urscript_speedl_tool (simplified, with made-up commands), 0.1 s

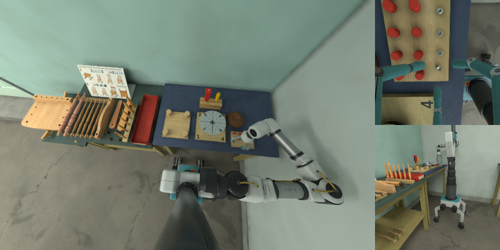R 387 947 223, 0 100 0, -60 0 -80, 55, tips 0 -32 200, 31 18 200, -29 17 200. Base. Camera 1851, -1 93 36, 100 1 0

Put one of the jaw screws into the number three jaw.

speedl(in_tool([0.006, -0.005, 0.007, -0.02, 0.01, 0.76]), a=5)
rq_move(207)
set_thumb([0.000, 0.041, 0.000])
set_index([-0.033, -0.019, 0.000])
set_middle([0.036, -0.019, 0.000])
set_base([0.000, 0.000, 0.00])
